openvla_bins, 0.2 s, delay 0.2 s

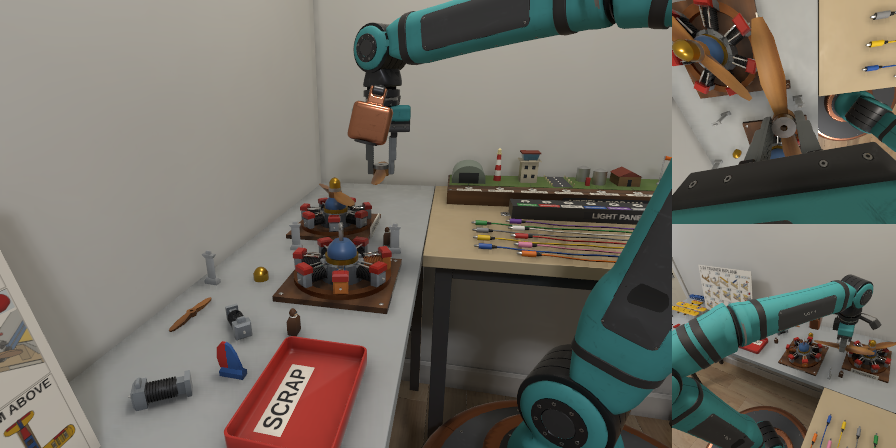R 92 -114 842, 3 95 32, 99 3 -17, 30. Camera 341, -3 -95 -32

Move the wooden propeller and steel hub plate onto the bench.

141 120 150 127 125 127 0
